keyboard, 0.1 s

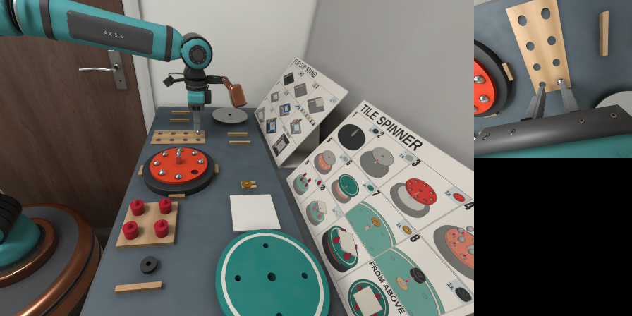R -107 355 666, 0 100 -1, -13 1 99, 30. Base. Camera 422, 4 59 81, 100 -7 0

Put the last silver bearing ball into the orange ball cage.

> f7 w2
